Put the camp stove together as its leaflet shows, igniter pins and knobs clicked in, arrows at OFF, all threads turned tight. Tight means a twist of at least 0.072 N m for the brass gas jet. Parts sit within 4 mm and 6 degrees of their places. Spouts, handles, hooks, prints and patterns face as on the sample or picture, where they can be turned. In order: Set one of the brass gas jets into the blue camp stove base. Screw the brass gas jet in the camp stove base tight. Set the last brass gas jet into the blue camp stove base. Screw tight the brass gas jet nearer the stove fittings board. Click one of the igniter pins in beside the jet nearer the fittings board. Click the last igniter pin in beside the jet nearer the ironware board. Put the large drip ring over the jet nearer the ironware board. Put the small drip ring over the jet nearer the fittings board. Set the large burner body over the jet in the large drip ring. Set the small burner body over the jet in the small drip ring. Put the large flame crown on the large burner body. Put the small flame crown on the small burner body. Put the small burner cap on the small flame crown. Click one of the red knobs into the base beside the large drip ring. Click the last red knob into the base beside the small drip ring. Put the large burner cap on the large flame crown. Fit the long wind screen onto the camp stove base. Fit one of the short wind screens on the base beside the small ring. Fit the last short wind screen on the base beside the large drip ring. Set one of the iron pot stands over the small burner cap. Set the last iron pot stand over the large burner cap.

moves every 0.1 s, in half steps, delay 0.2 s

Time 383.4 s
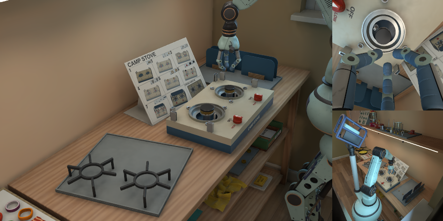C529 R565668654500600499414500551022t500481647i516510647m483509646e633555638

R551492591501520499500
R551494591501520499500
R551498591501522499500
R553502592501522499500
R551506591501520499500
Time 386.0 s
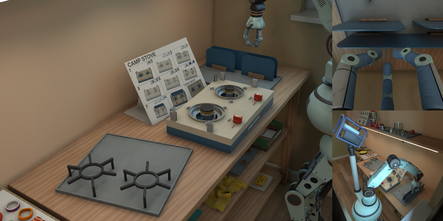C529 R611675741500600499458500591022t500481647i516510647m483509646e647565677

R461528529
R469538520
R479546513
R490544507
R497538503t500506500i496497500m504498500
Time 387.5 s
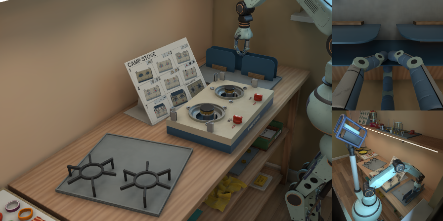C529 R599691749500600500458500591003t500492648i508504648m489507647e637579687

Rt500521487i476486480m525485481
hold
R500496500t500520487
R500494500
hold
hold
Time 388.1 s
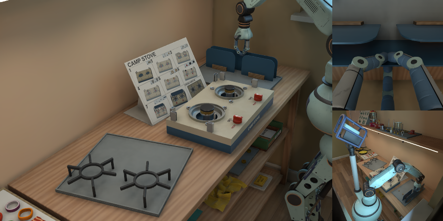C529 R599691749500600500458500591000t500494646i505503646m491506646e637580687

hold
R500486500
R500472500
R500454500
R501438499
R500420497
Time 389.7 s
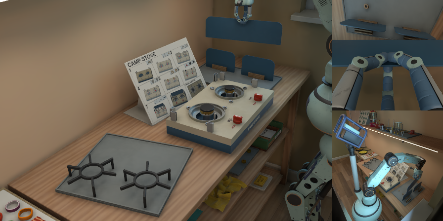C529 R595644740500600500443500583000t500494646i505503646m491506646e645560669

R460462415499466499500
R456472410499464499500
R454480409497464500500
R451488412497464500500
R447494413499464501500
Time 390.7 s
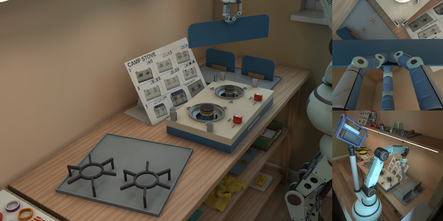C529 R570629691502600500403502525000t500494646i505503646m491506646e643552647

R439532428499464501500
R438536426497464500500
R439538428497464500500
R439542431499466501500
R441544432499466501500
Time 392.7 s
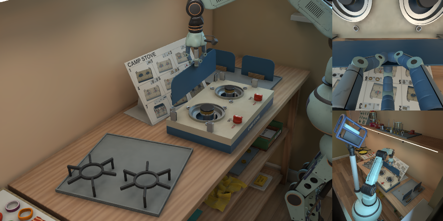C529 R528660641502600498411501455000t500494646i505503646m491506646e610573635

R500512497
R500516500
R500514500
R498508496
R498506496499500501500
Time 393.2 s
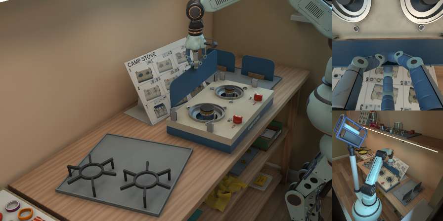C529 R528663641502600502410503457000t500494646i505503646m491506646e610574634

R500508497497500503500
R499510499496500504500
R499510499
hold
hold
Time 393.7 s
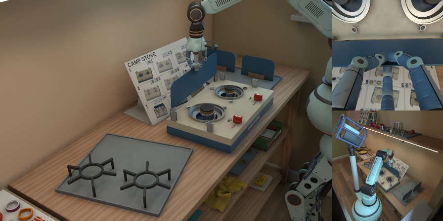C529 R528666641500600500409501458000t500494646i505503646m491506646e610573634

hold
hold
hold
R501498499
hold
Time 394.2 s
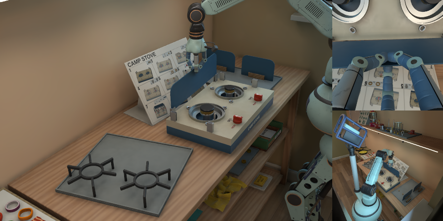C529 R528667641500600500409500458000t500494646i505503646m491506646e610574634

R500498500
hold
hold
R501504501497500503500
R504512501493500504500
R504518501
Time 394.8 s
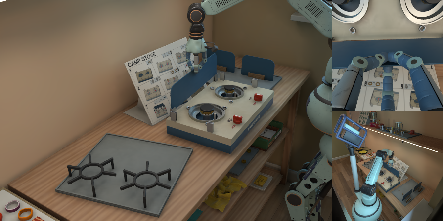C529 R528667641500600500409500458000t500494646i505503646m491506646e610574634

R501522501499498501500
R500522500
R499518499
R500510500
R501504499
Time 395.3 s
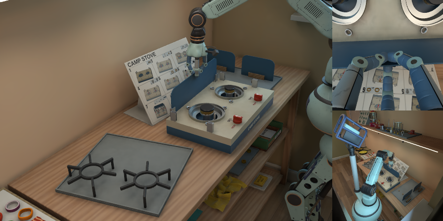C529 R529672641498600497410497457000t500494646i505503646m491505646e609574636

hold
R499498499
hold
hold
R500500497t500516491i482490486m519489487
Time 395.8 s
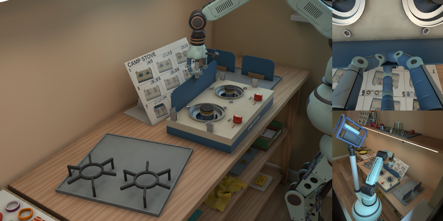C529 R529674642498600497410497457000t500494646i505503646m491505646e609575636

Rt500505497i493496496m507496496
R499498499t500499500i501500500m499500500
R499496499t500497500i503502500m498502500
R499488499t500496500i504503500m496503500
R500476500t500498500i501501500m500501500
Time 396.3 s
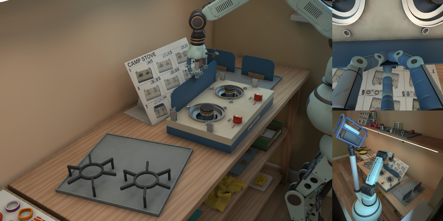C529 R529674641498600497410497457001t500492647i506503646m490506646e609575636

R501458501t500492500i507504500m494503500
R503444503500502500500t500492500i507504500m497502500
R504430510500506500500m497502500
R508418521500510500500
R512416537499516499500i502501501m499500500
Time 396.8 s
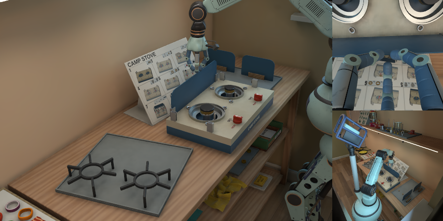C529 R529665641498600497410497457016t500484647i513507646m485509646e611572635

R518420551499524499500
R524432565501530499500
R528446577501534499500
R530462587500536497500
R533474593500536497500
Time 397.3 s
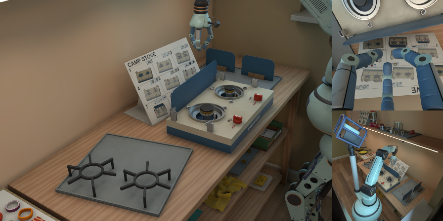C529 R534642655498600498402497478022t500481647i517509647m484509646e619565639

R534484594500536497500
R534492594501536499500
R535500597501536499500
R534506594501536499500
R534514594501536499500
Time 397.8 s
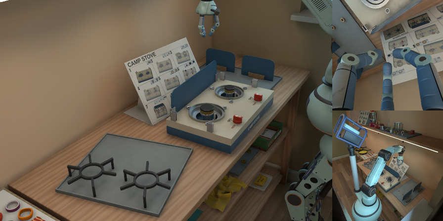C529 R543637681498600498401499513022t500481647i517509647m484509646e623564649

R534520594501536499500
R532528591501536499500
R532534591501538499500
R532540588501538499500
R531544586501536499500
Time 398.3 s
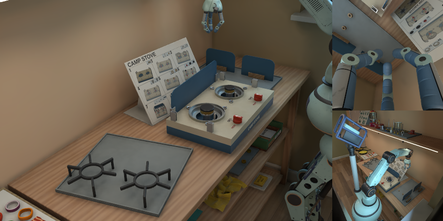C529 R552642707499600498411500546022t500481647i517509647m484509646e625567660

R530548584503536500500
R530550581503536500500
R530552581501536499500
R529554580500536500500
R527558579501534501500
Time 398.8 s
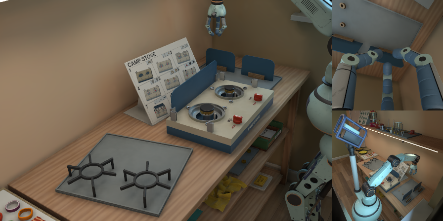C529 R560655731500600499433500574022t500481647i517509647m484509646e625576672

R526558574503528500500
R525554566501522499500
R521546556501516499500
R516538544501508501500
R511530529501504501500
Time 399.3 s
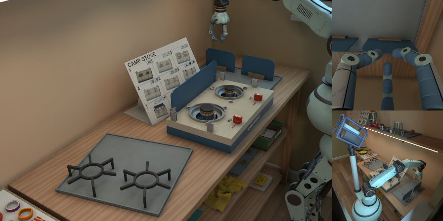C529 R568670751500600499455501590022t500481647i517509647m484509646e624590686

R506520517
R503514508
hold
hold
hold
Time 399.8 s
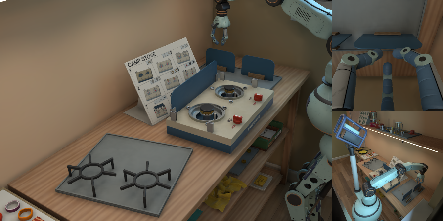C529 R570677757500600500458500591022t500481647i517509647m484509646e624598691

R497512500
R497528500
R497542500
R500546500
R500544500
R500534500t500505500i495498500m504498500
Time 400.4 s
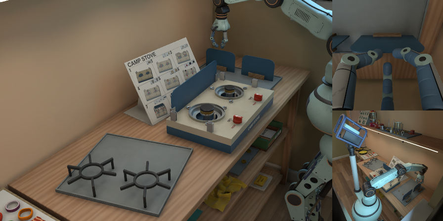C529 R569682757500600500458500591022t500481647i517509647m484509646e624600691

R500524500
R500512500t500505500i495497500m504498500
Rt500505500i495497500m504498500
R500500500t500505500i495497500m504498500
R500500500t500505500i495497500m504497500
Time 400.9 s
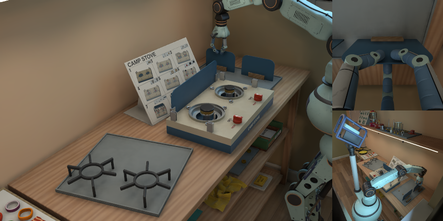C529 R569690757500600500458500591013t500486647i513507647m487508647e623603692

Rt500505500i494497499m505497500
Rt500503499i496498498m504498498
Rt500508495i489494493m511493493
Rt500514491i482490487m518489487
Rt500515490i480489485m520488485
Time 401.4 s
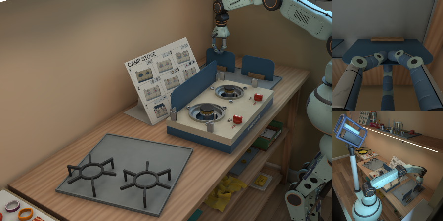C529 R569690757500600500458500591003t500491647i508504647m490506647e623603692

R500498500t500515491m520488485
R500488500i481490487m520488486
R500474500t500514492
R500458500
R500444497
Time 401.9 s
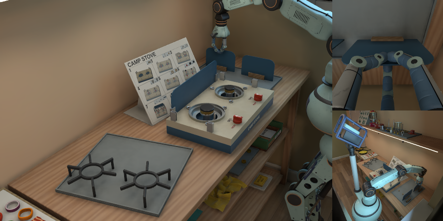C529 R569690757500600500458500591000t500493646i506503646m491505646e623603692

R501428490
R502420480
R506418462
R509422445
R508430428499498499500
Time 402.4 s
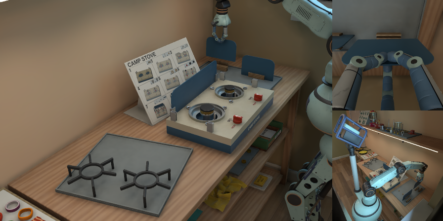C529 R570671754499600500458499591000t500493646i506503646m491505646e625594689

R511444416
R511458411
R512468406500498500500
R512482404
R512492401i481492487
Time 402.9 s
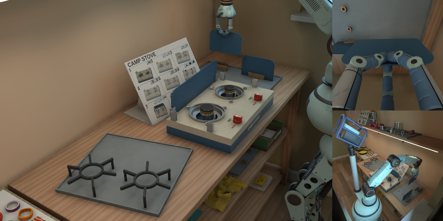C529 R573656732500600500457499590000t500493646i506503646m491505646e631572674

R512496401
R514494402499498499500
R514494402
R513494399
R512498401
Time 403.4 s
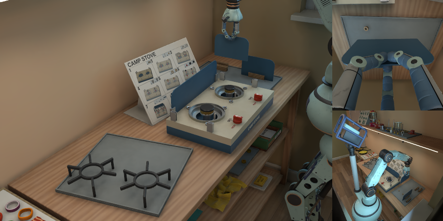C529 R576654705500600501456499590000t500493646i506503646m491505646e639557657

R512502404497498500500
R512508415
R508514431
R506520450
R504522470500500500500m520487486
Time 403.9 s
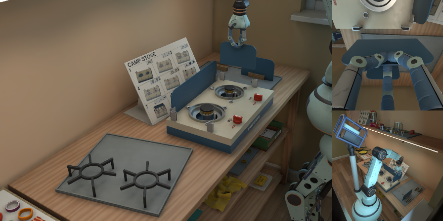C529 R580655679500600500455500589000t500493646i506503646m491505646e647549644

R501518484
R500512494
hold
hold
hold
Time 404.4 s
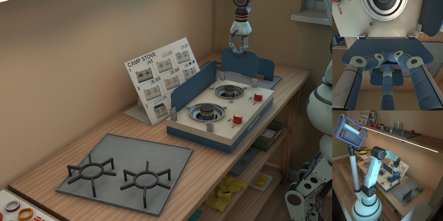C529 R581659673500600500455500589000t500493646i506503646m491505646e647549642

hold
hold
R499506501498500493500
R499512501498500490500
R496514502498500493500t499514492i481493488m520487485
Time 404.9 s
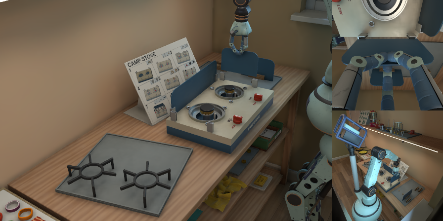C529 R581660673500600500455500589000t500493646i506503646m491505646e647549642

R497514500
R499512501
R497508503501500501500
R499506501502500504500
R503508497503500506500
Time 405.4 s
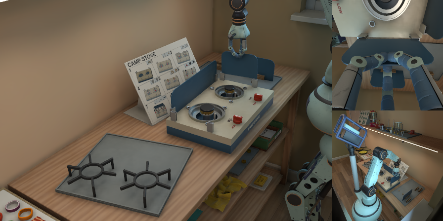C529 R580664674505600499455503589000t500493646i506503646m491505646e642551644

R507508496504500504500i481489486m520489486
R504506496503500503500
R503504497
hold
hold
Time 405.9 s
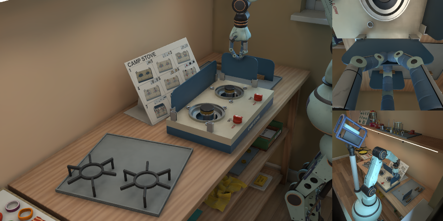C529 R581666673501600502455499589000t500493646i506503646m491505646e643551644

hold
R500506500501500501500
R500514500
R500522500
R500526500500502500500
R501524501
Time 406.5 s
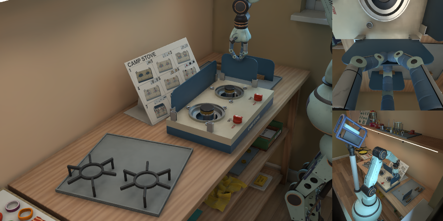C529 R581667673501600502455498589000t500493646i506503646m491505646e643551644

R501518501
R500512500
R500506500
R500502500
Ri481490486m519488486
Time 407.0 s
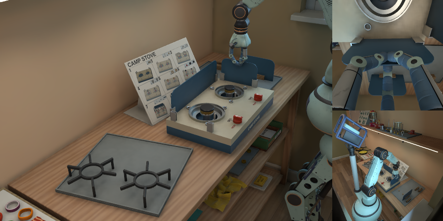C529 R581673673501600502456498590000t500493646i506503646m491505646e640553645

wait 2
Rt500508496i490495494m510494494
R500498500t500501500i500500501m501500500
Rt500498500i502501500m498501500
R500498500t500496500i503502500m497502500
R500490500t500491499i507505499m494503499
R500476500t500490500i507505500m493504499
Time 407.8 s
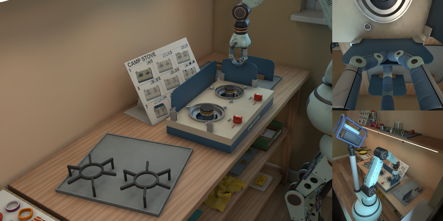C529 R581673673501600502456498590004t500491646i508504647m489507647e640553645

R504462504t500494500m497502500
R509452511t500498501
R518442528
R528440540t500499500i502501500m500500501
R539446557t500499500
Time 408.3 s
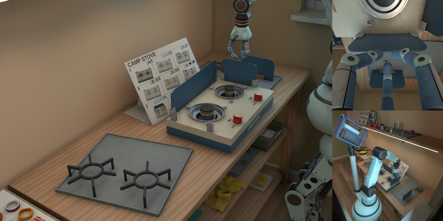C529 R582664675501600502456498590020t500482646i515509646m484510646e644550643

R547458570
R553474578
R555488581500500500500m500500499
R555504581500502500500
R554516580
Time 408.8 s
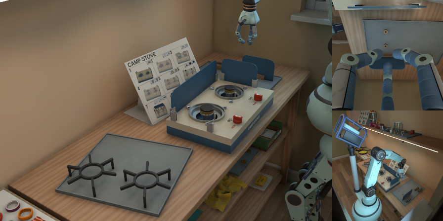C529 R594652693500600502456499590022t500481646i516509646m484510647e653547644

R553528578500502500500
R551536577
R547548570500502500500
R542556560
R532560547
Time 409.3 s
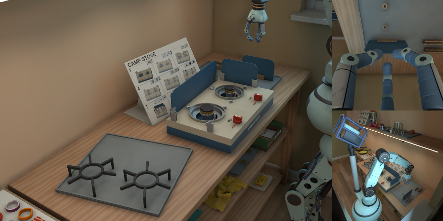C529 R609659715499600501457499590022t500481646i516509646m484510646e654550654

R523558533500502500500
R513548518
R506536508
R503524503
R500514500
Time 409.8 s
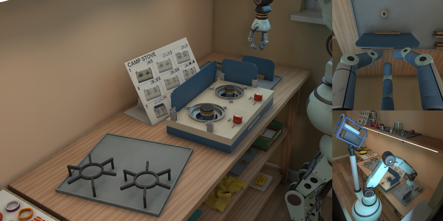C529 R615673725499600499458500591022t500481646i516509646m484510646e651556666

R500506500
hold
hold
hold
R500512500
R500528500
